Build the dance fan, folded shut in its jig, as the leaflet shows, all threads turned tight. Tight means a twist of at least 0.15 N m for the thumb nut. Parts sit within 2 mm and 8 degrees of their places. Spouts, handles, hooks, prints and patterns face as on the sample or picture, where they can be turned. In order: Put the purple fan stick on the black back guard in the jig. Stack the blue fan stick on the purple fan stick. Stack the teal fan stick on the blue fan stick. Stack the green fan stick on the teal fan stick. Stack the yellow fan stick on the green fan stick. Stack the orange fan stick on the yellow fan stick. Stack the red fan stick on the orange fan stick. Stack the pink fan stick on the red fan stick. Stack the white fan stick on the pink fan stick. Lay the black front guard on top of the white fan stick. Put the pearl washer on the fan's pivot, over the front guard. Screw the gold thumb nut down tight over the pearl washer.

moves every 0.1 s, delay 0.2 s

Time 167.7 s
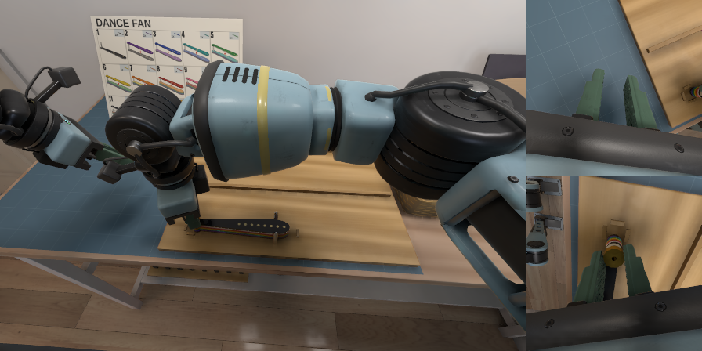C549 R468595304500600500490500599022e544535293 L432581328531587539578500437024e361543252

R500500500500556500500
R500500500500556500500
R500500500500555500500
R500500500500554500500e501494499
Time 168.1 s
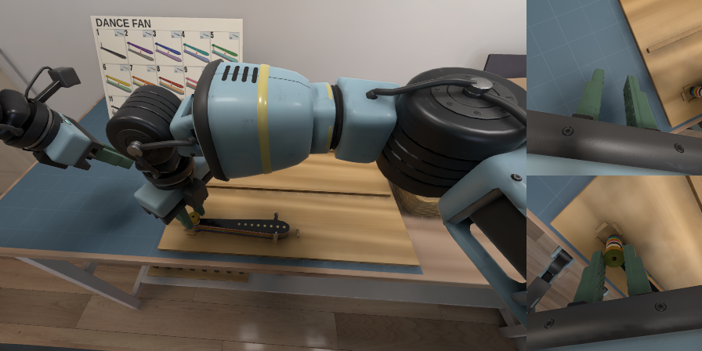C549 R468596304500600500575500567022e544534293 L432581328531587539578500437024e361543252

R500500500499554500500
R500500500499555500500
R500500500500555500500
R500500500500555500500
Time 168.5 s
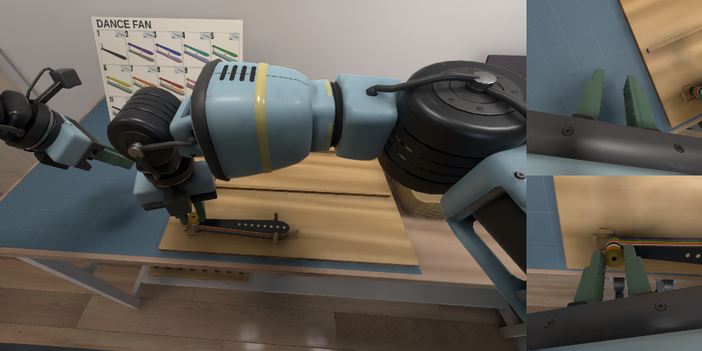C549 R468596305500600500600500490022e543533293 L432582328531587539578500437024e361543252

R501500500500555501500
R501500500500555501500
R500500500499555500500e499493499
R500500500499551500500
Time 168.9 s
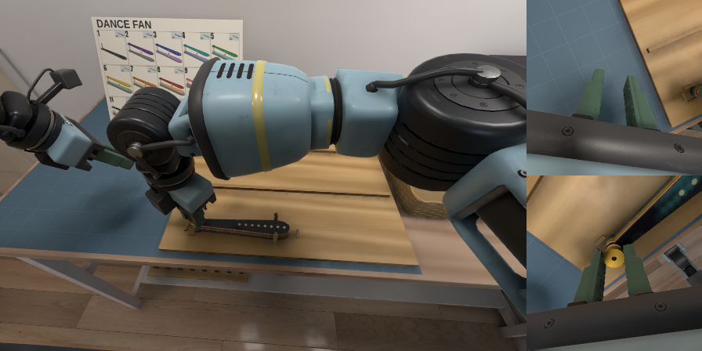C549 R468596305500600500567500426022e544531292 L432582328531587539578500437024e361543252

R500500500500532500500
R500500500500512500500
hold
hold
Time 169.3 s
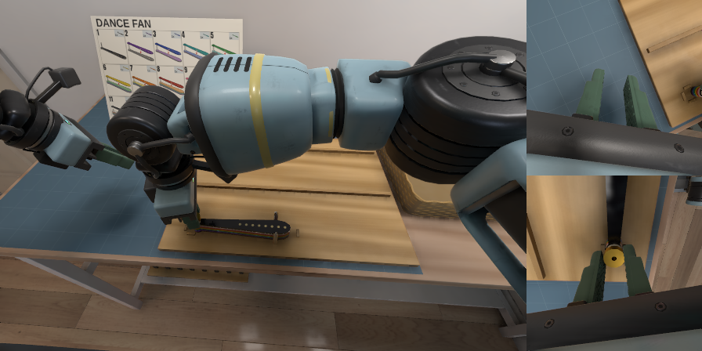C549 R468596304500600500515500401022e543529292 L432581328531587539578500437024e361543252

R500500500500499500510
R500500500500499500507
hold
hold
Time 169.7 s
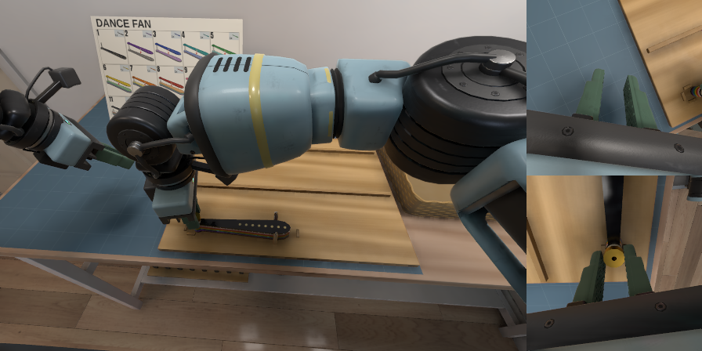C549 R468596305500600500514500401032e543529292 L432581328531587539578500437024e361543252

R500500500500496500500
R500500500500477500500
R500500500500457500500
R500500500500448500500
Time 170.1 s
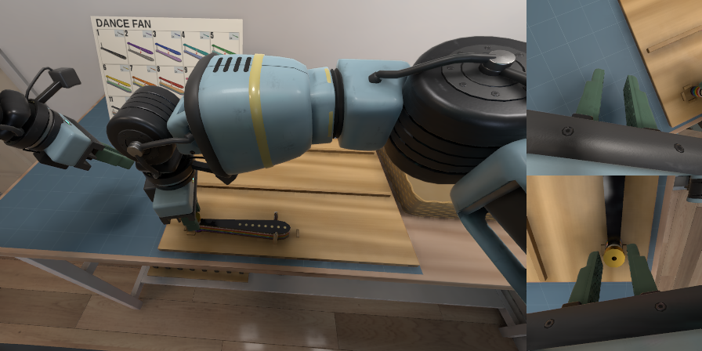C549 R468596304500600500522500402029e543529292 L432581328531587539578500437024e361543252

R500500500500446500500
R500500500501445501500
R500500500501444501500
R500500500500445500500
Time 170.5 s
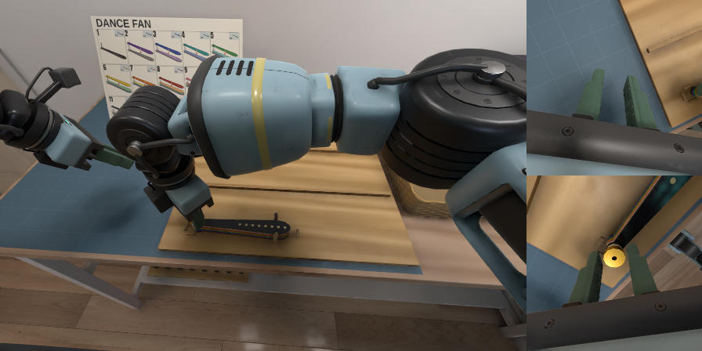C549 R468596304500600500584500447029e544532292 L432581328531587539578500437024e361543252

R500500501500445500500
R500500500501446500500
R500500500501446500500
R500500500500445500500
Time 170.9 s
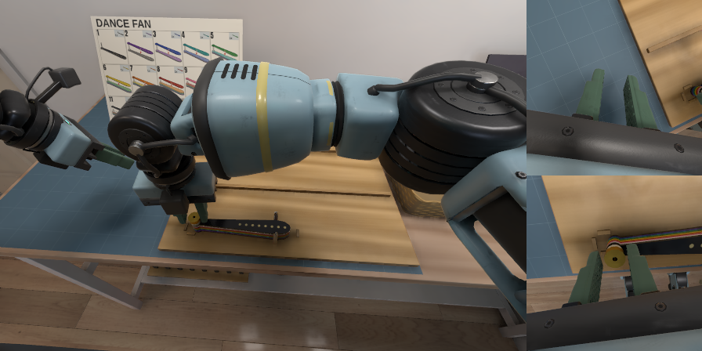C549 R468596305500600500596500527029e544534293 L432581328531587539578500437024e361543252

R500500500500445500500
R500500500501445500500e500500500
R500500500501445500500
R500500500500445500500
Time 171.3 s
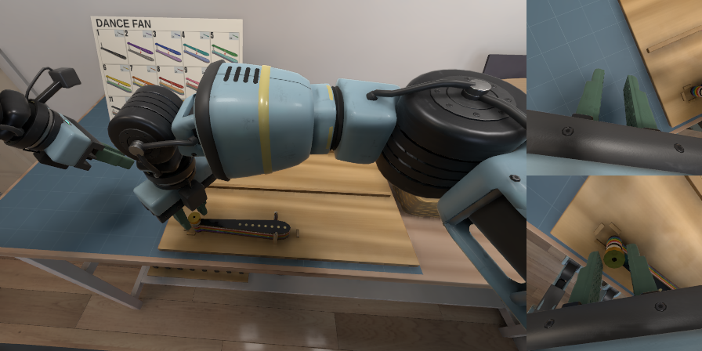C549 R468596305500600500545500590029e544535293 L432581328531587539578500437024e361543252

R500500500500445500500
R500500500500446500500
R500500500500445500500
R500500500501445500500
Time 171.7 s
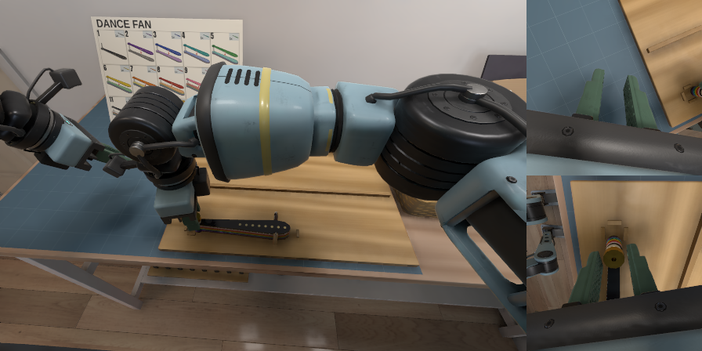C549 R468596305500600500454500589029e544537293 L432581328531587539578500437024e361543252

R500500500501446500500
R500500500500445500500
R499500500500445500500
R500500500500446500500
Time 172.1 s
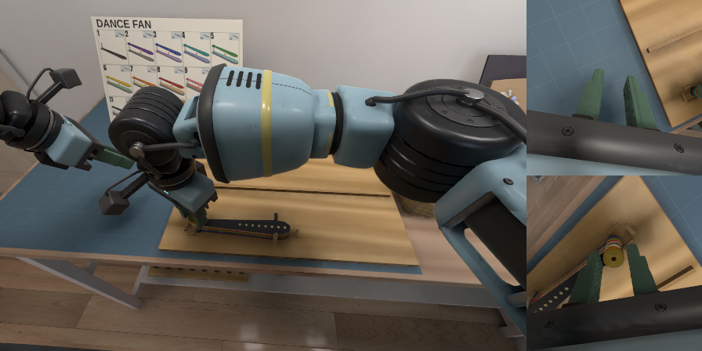C549 R468596305500600500406500535029e544538293 L432581328531587539578500437024e361543252

R500500500500445500500
R500500500501445500500
R500500500501445500500
R500500500500445500500
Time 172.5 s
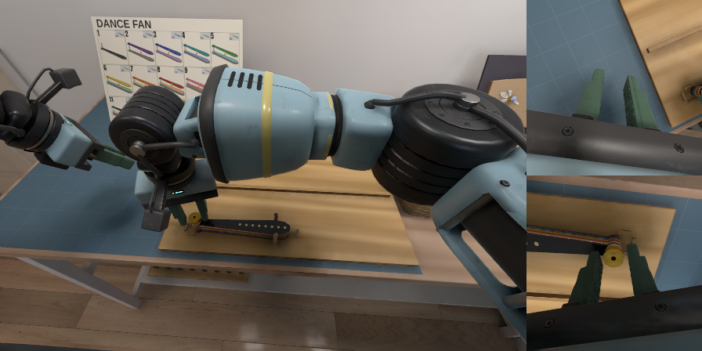C549 R468596305500600500411500455029e544539293 L432581328531587539578500437024e361543252

R500500500500449500500
R500500500501468500500
R500500500501489500500
hold
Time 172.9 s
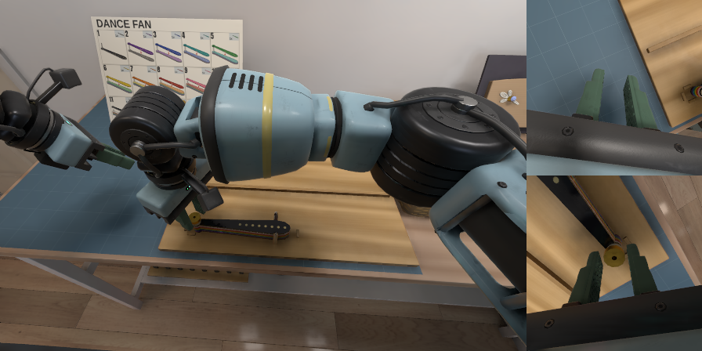C549 R468596305500600500467500406029e544540293 L432581328531587539578500437024e361543252

R500500500500500500495
hold
R500500500500500500495
hold
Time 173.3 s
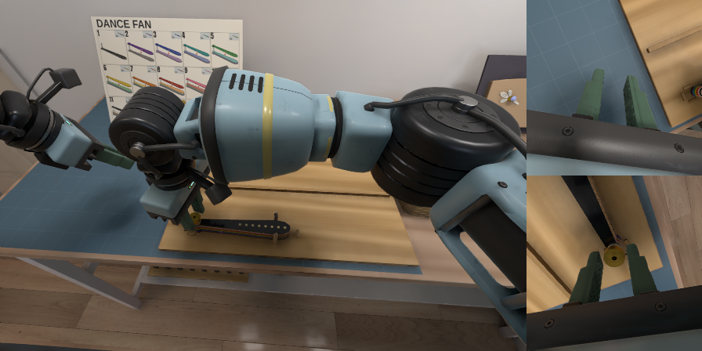C549 R468596305500600500472500404024e545539293 L432581328531587539578500437024e361543252

R500500500500501500495
hold
R500500500500504500500
R500500500499522500500e498497500
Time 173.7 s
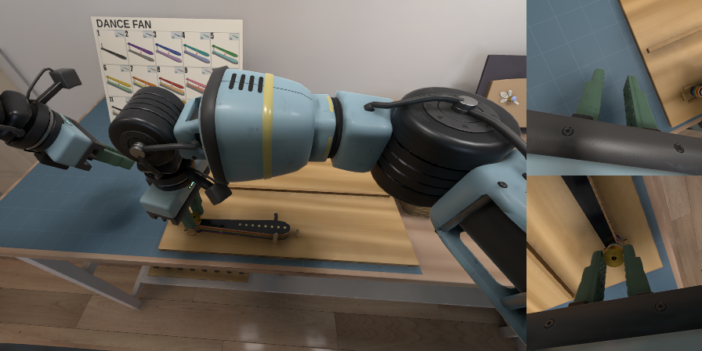C549 R468596305500600500471500404021e545539293 L432581328531587539578500437024e361543252

R500500500499543500500
R500500500500552500500
R500500500500554500500
R499500500499554500500
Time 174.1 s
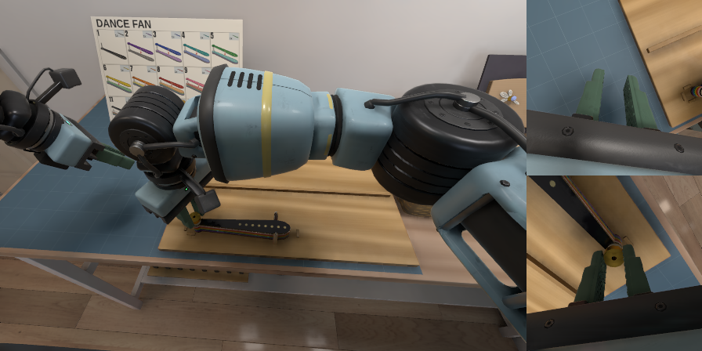C549 R468596305500600500433500426021e544538293 L432581328531587539578500437024e361543252

R499500499499554500500
R500500499500554501500
R500500500500554501500
R500500501500555501500
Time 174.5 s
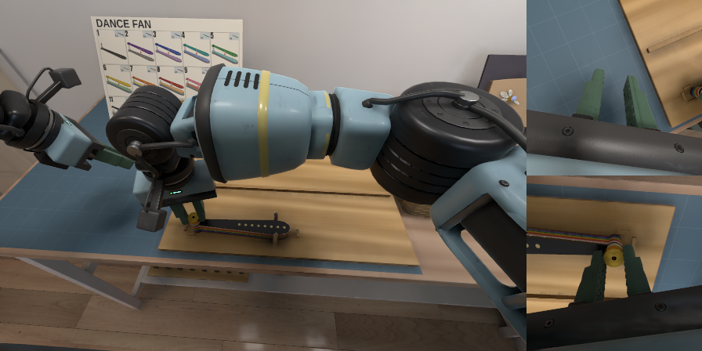C549 R468596304501600500400501498021e544538293 L432581328531587539578500437024e361543252

R500500500500555501500e501494500
R499500500500555501500
R499500500499554501500
R500500500499554500500
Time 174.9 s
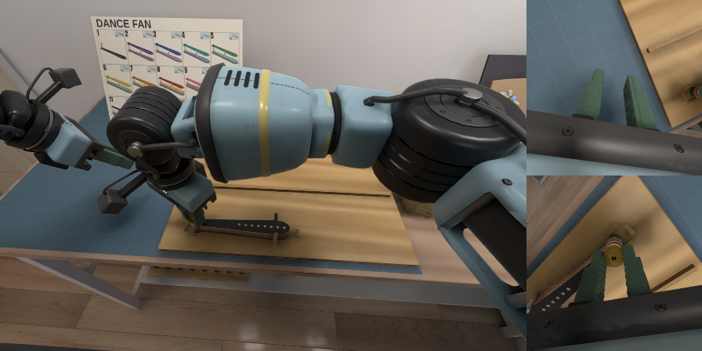C549 R468596305500600500431500572021e544536293 L432581328531587539578500437024e361543252

R500500500500550500500
R500500500500531500500
R500500500500511500500
hold
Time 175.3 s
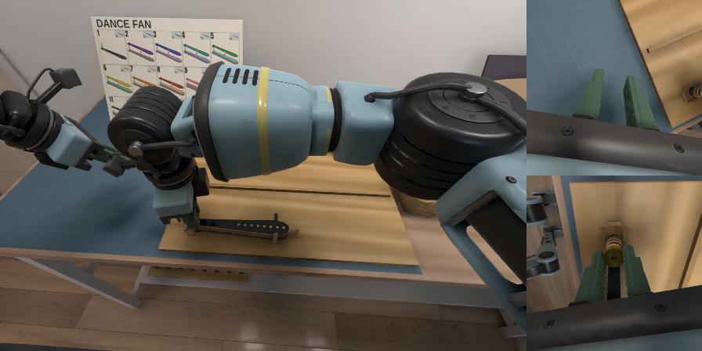C549 R468596305500600500499500600021e544536293 L432581328531587539578500437024e361543252

hold
R500500500500523500500
R500500500500546500500
R500500500500554500500
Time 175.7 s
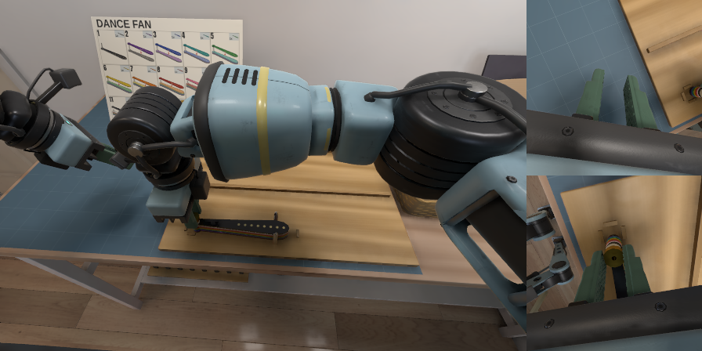C549 R468596305500600500507500600021e544536293 L432581328531587539578500437024e361543252

R500500500500554500500
R500500500500554501500
R500500500500554501500
R500500500499555500500
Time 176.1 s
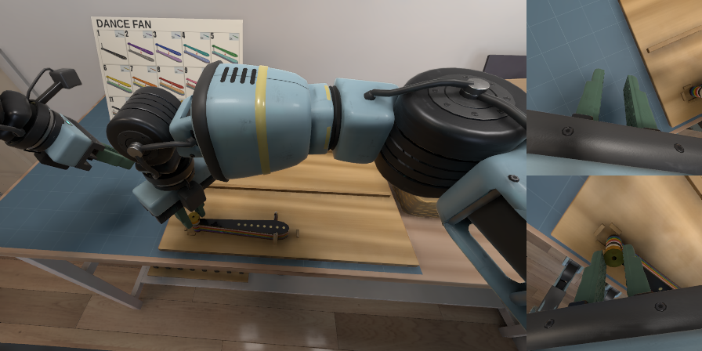C549 R468596305501600500577499563021e544534293 L432581328531587539578500437024e361543252

R500500500499551500500
R500500500500532501500
hold
hold
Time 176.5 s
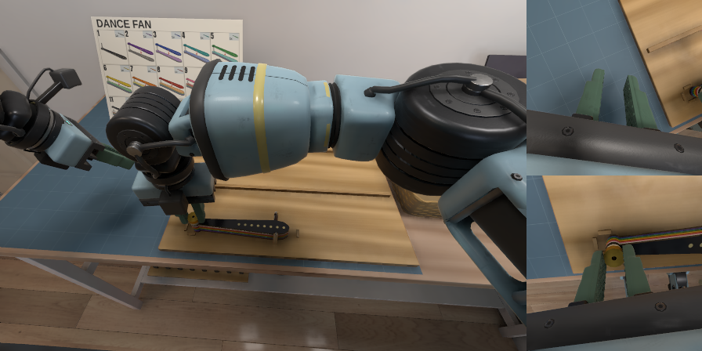C549 R468596305500600500599500489021e543533293 L432581328531587539578500437024e361543252

R501500500500500500500
hold
R500500500
R500500500500508500500
R500500500500525500500
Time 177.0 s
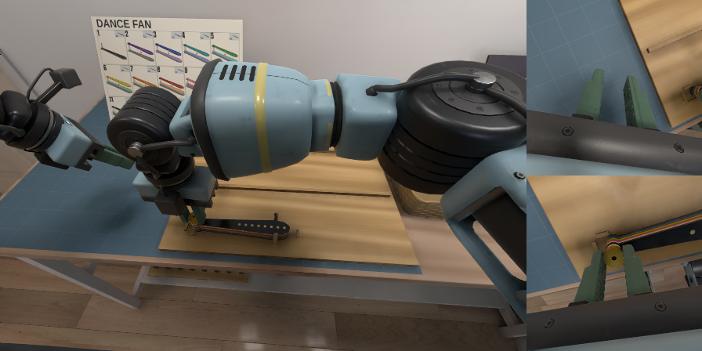C549 R468596305500600500599500488021e544533293 L432581328531587539578500437024e361543252

R500500500500538501500e500495500
R500500500500542501500
R500500500500543500500
R500500500499544500500
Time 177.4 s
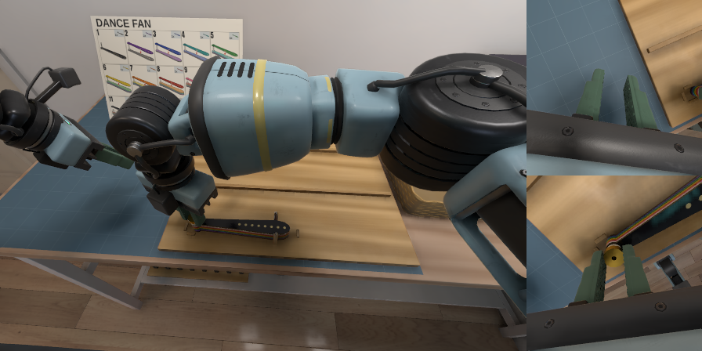C549 R468595304500600500582500443021e543531292 L432581328531587539578500437024e361543252

R500500500499543500500
R500500500500542500500
R500500500500534500500
R500500500500518500500
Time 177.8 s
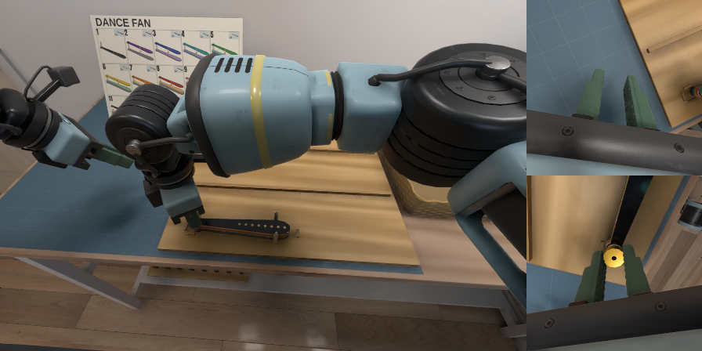C549 R468595304500600500523500403021e543529292 L432581328531587539578500437024e361543252

hold
hold
R500500500500499500510
R500500500500500500509
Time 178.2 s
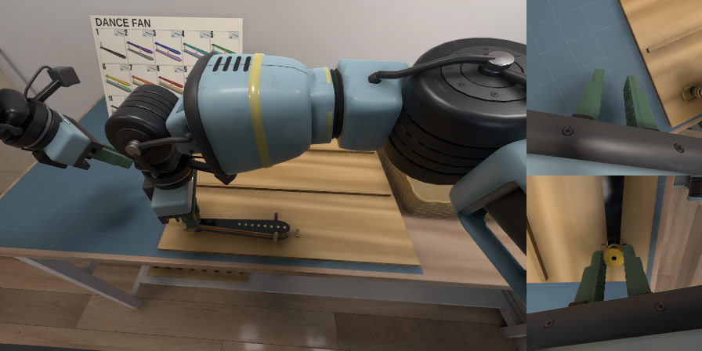C549 R468595304500600500514500401021e543529292 L432581328531587539578500437024e361543252

hold
hold
R500500500500497500500
R500500500500479500500
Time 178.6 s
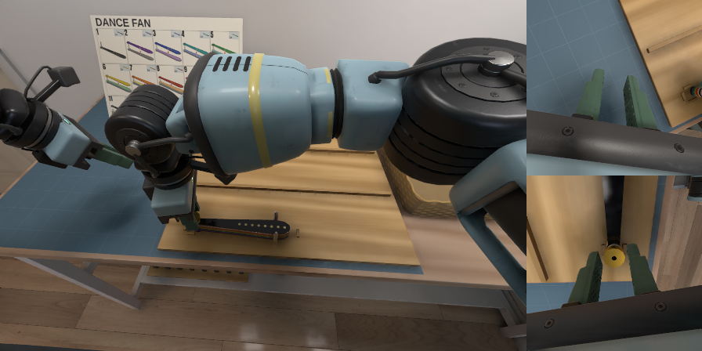C549 R468595304500600500514500401030e543529292 L432581328531587539578500437024e361543252

R500500500500457500500
R500500500500447500500
R500500500500445501500
R500500500500446501500
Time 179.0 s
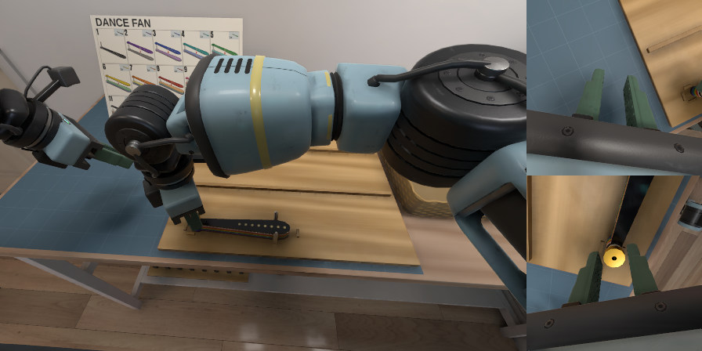C549 R468595304500600500563500422030e543531292 L432581328531587539578500437024e361543252

R500500500501445500500e501501500
R500499500501445500500
R500500500500445500500
R500501500500445500500
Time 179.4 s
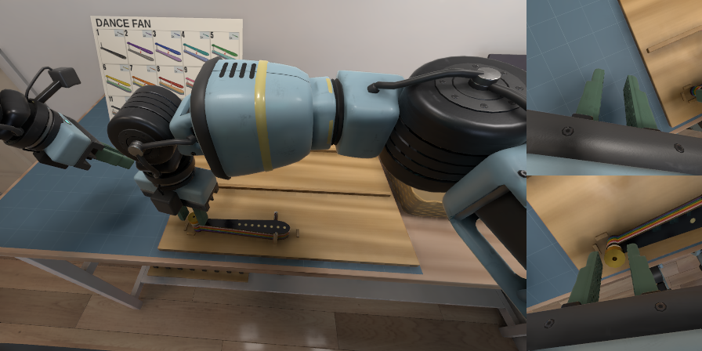C549 R468596305500600500600500494030e544533293 L432581328531587539578500437024e361543252

R500500500501445500500
R500500500501445500500
R500500500500446500500
R500500500500445500500
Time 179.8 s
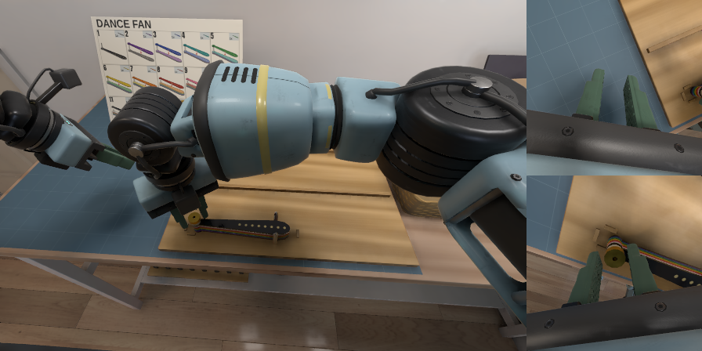C549 R468596305500600500572500570030e544535293 L432581328531587539578500437024e361543252

R500500500500445500500
R500500500500445500500
R500500500500446500500
R500500500501445500500
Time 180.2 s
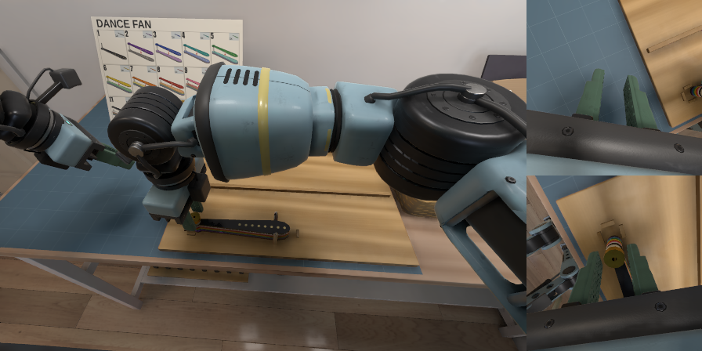C549 R468596305500600500496500600030e544537293 L432581328531587539578500437024e361543252

R500500500501445500500
R500500500500445500500
R499500500500444500500
R500500500500445500500
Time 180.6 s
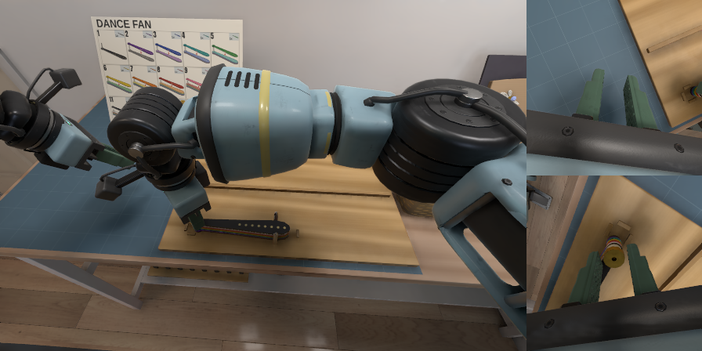C549 R468596305500600500423500564030e544538293 L432581328531587539578500437024e361543252

R500500500500446500500
R500500500500445500500
R500500500500444500500
R500500500501446500500e500497500
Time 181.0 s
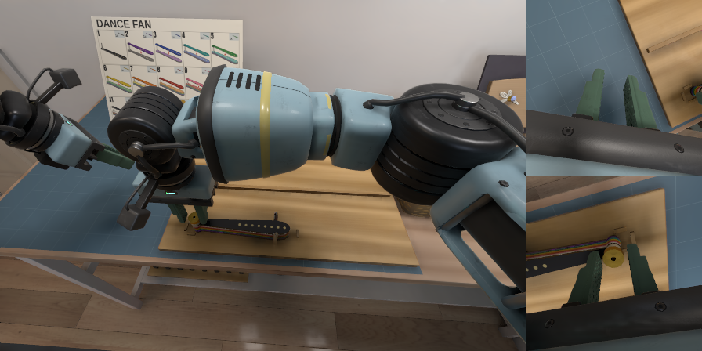C549 R468596305500600500401500486030e544539293 L432581328531587539578500437024e361543252

R500500500501445500500
R500499500500445500500
R500500500500448500500
R500500500500466500500
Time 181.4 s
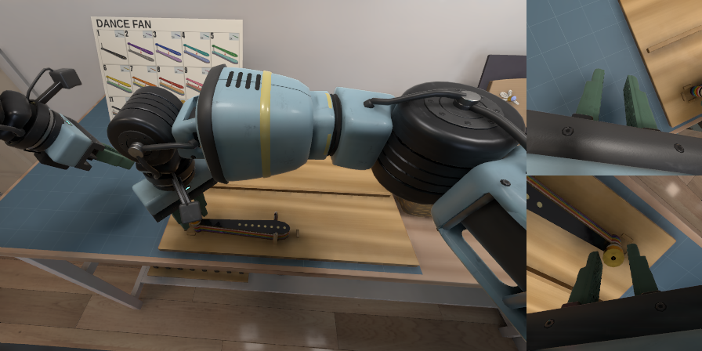C549 R468596305500600500443500418030e544538293 L432581328531587539578500437024e361543252

R500500500500487500500
hold
R500500500500500500495
hold
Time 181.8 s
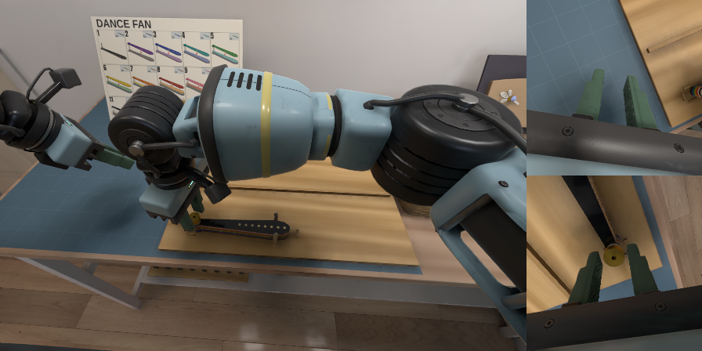C549 R468596305500600500472500404030e544539293 L432581328531587539578500437024e361543252

R500500500500501500495
hold
R500500500500500500495
hold
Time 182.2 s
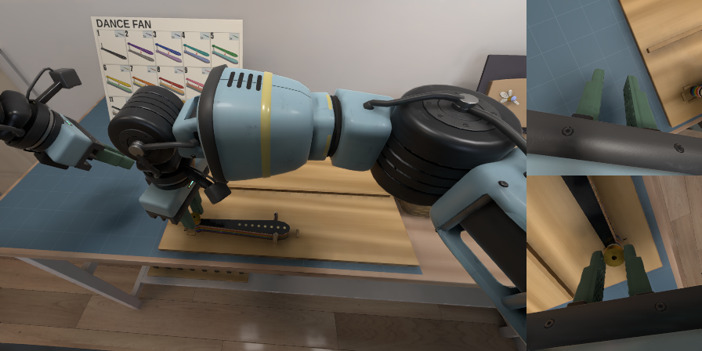C549 R468596305500600500471500404022e544539293 L432581328531587539578500437024e361543252

R500500500500503500500
R500500500500521500500
R500500500500542500500
R500500500500552500500
R500500500500554500500
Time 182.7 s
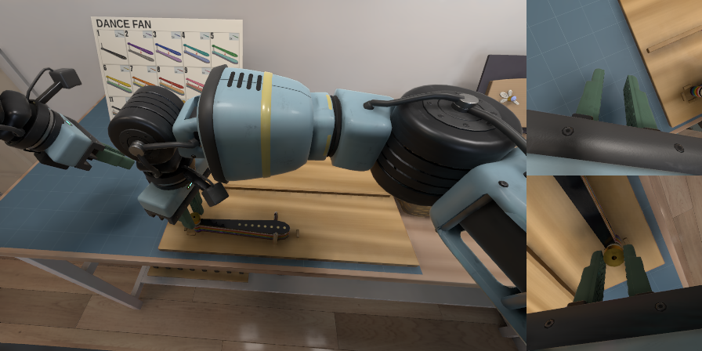C549 R468596305500600500450500413022e544539293 L432581328531587539578500437024e361543252

R500500500499554500500
R500500499499555500500
R500500499499555499500
R500500500499552499500
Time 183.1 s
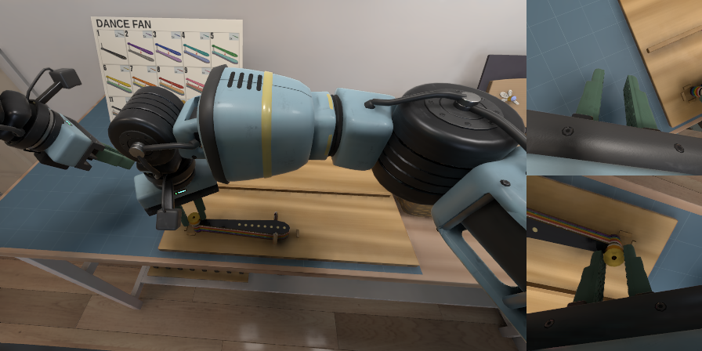C549 R468596305499600500403499477022e544538293 L432581328531587539578500437024e361543252

R500500500500534500500
R500500500500513500500
hold
hold
